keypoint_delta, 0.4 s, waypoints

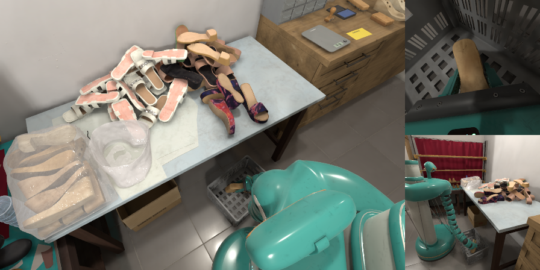R 221 1558 615, -72 69 -2, -2 0 100, 51. Camera 1617, -2 82 57, 100 2 0

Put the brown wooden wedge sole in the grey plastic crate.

R500507500500500510500500490
